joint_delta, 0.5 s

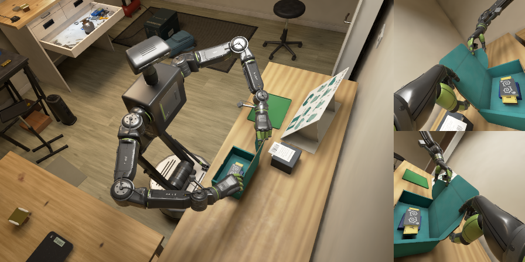R joints 83 64 -90 90 -31 37 111, 546 -212 1042, 23 46 -85, 44 74 52, 40, tips 14 8 124, 15 82 125, 6 44 74, -10 40 66, -21 39 59. L joints 106 38 -124 93 19 16 78, 558 34 1042, 21 -48 -85, -38 76 -53, 37, tips 16 -10 125, 14 -82 125, 6 -43 74, -10 -40 66, -22 -39 60. Torso joints 450. Base. Camera 751 -705 2138, -36 49 -79, 87 47 -11

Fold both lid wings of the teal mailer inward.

R524507468519504468511490t502512500i500490500m500500500r500500500l500500500 L501505504516504473501492t500490500i500510501m500500500r500500500l500500499 T499 B500500500
